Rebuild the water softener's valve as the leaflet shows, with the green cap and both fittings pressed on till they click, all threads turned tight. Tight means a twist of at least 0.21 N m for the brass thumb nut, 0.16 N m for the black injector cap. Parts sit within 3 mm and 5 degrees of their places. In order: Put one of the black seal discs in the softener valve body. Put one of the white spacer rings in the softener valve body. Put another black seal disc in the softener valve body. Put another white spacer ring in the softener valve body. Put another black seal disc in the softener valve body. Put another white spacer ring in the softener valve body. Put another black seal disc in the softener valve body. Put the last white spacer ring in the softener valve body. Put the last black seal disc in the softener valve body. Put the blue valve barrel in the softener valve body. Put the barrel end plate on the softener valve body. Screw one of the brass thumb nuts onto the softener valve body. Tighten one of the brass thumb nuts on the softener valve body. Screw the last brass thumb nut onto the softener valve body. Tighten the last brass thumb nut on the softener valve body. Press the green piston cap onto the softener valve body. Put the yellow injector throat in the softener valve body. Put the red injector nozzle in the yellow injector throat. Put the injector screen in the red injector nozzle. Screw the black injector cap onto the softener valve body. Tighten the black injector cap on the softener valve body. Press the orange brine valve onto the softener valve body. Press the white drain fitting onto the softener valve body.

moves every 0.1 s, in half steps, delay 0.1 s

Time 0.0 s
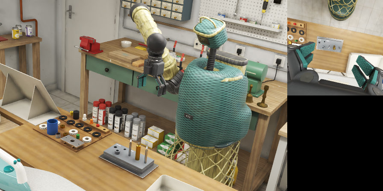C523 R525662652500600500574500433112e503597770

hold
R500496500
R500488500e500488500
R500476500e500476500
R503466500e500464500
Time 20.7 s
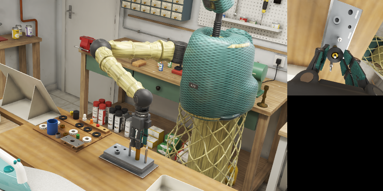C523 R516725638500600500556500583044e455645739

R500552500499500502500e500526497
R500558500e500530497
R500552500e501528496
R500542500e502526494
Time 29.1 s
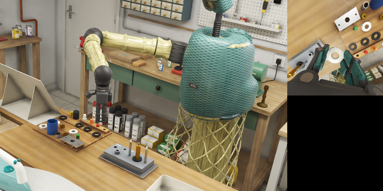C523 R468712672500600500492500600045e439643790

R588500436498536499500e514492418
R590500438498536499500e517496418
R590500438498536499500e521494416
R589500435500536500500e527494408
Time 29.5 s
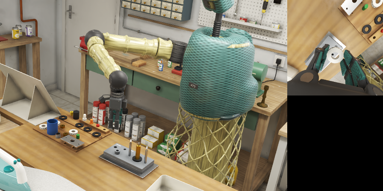C523 R485712660500600500516500599045e443641772

R588502436500534500500e530494410
R583506440498532499500e531494419
R575508447497530500500e532502424
R564510455499526502500e529504435
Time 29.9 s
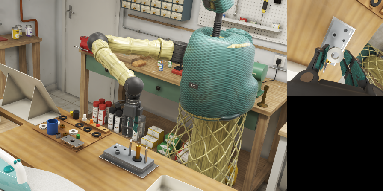C523 R506713645500600500544500590045e449640752

R551516463500522500500e524508448
R532520477498514499500
R516522489498506499500
R505514496
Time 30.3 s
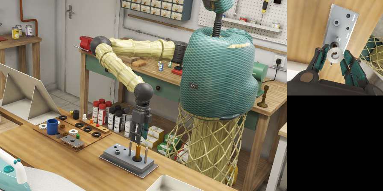C523 R516717638500600500556500583045e455641740

hold
hold
hold
hold
hold
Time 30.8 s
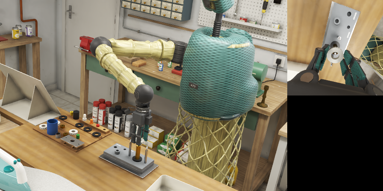C523 R516718638500600500556500583045e455642740

hold
R499500502
hold
hold
hold
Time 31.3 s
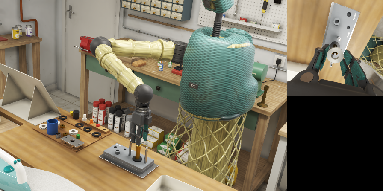C523 R516718638500600500556500583045e455642740

R503514500
R503528500
R500530500e500518497
R500528500e498520499
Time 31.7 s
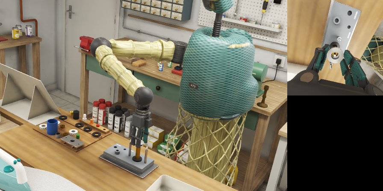C523 R516722638500600500556500583045e455643739

R500534500e498520499
R500540500e500520497
R500550500e500524497
R500554500e501528496
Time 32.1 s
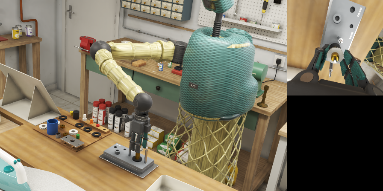C523 R516730638500600500556500583045e455647739

R501548498e501526496
R502538501e502524494
R500528500
R500520500
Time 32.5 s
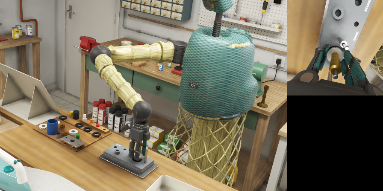C523 R516740638500600500556500583045e455653738

hold
hold
R500502500500500500511
hold
